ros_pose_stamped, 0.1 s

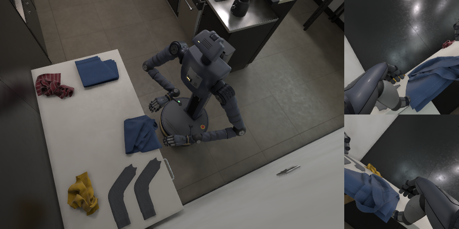R 394 -72 834, 77 -2 -64, 64 -5 77, 46, tips 15 16 124, 21 77 125, 4 77 125, -13 78 122, -28 80 109. L 473 173 836, 63 -44 -64, -55 33 -77, 46, tips 15 -17 124, 21 -77 125, 4 -78 125, -13 -78 122, -27 -80 110. Base. Camera 852 426 2252, -35 -25 -90, -75 65 11
right_pose: {position: {x: 0.3943, y: -0.0722, z: 0.8344}, orientation: {x: 0.660, y: 0.620, z: 0.301, w: 0.299}}
right_gripper: {position: 0.0460}
right_thumb: {thumb_x: 0.0147, thumb_y: 0.0164, thumb_z: 0.1243}
right_index: {index_x: 0.0214, index_y: 0.0773, index_z: 0.1250}
right_middle: {middle_x: 0.0037, middle_y: 0.0774, middle_z: 0.1255}
right_ring: {ring_x: -0.0127, ring_y: 0.0780, ring_z: 0.1219}
right_little: {little_x: -0.0280, little_y: 0.0801, little_z: 0.1094}
left_pose: {position: {x: 0.4730, y: 0.1730, z: 0.8358}, orientation: {x: -0.436, y: 0.792, z: -0.382, w: 0.188}}
left_gripper: {position: 0.0459}
left_thumb: {thumb_x: 0.0147, thumb_y: -0.0165, thumb_z: 0.1241}
left_index: {index_x: 0.0212, index_y: -0.0773, index_z: 0.1251}
left_middle: {middle_x: 0.0042, middle_y: -0.0776, middle_z: 0.1253}
left_ring: {ring_x: -0.0127, ring_y: -0.0779, ring_z: 0.1216}
left_little: {little_x: -0.0273, little_y: -0.0803, little_z: 0.1095}
base: {forward: 0.0000, left: 0.0000, turn_left: 0.000}

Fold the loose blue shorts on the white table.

right_pose: {position: {x: 0.3884, y: -0.0707, z: 0.8291}, orientation: {x: 0.642, y: 0.599, z: 0.342, w: 0.336}}
right_gripper: {position: 0.0491}
right_thumb: {thumb_x: 0.0148, thumb_y: 0.0151, thumb_z: 0.1243}
right_index: {index_x: 0.0214, index_y: 0.0785, index_z: 0.1250}
right_middle: {middle_x: 0.0038, middle_y: 0.0786, middle_z: 0.1254}
right_ring: {ring_x: -0.0127, ring_y: 0.0791, ring_z: 0.1219}
right_little: {little_x: -0.0279, little_y: 0.0802, little_z: 0.1094}
left_pose: {position: {x: 0.4683, y: 0.1766, z: 0.8302}, orientation: {x: -0.428, y: 0.767, z: -0.429, w: 0.211}}
left_gripper: {position: 0.0488}
left_thumb: {thumb_x: 0.0148, thumb_y: -0.0153, thumb_z: 0.1241}
left_index: {index_x: 0.0212, index_y: -0.0781, index_z: 0.1251}
left_middle: {middle_x: 0.0042, middle_y: -0.0787, middle_z: 0.1253}
left_ring: {ring_x: -0.0127, ring_y: -0.0790, ring_z: 0.1216}
left_little: {little_x: -0.0274, little_y: -0.0804, little_z: 0.1095}
base: {forward: 0.0001, left: 0.0000, turn_left: 0.000}
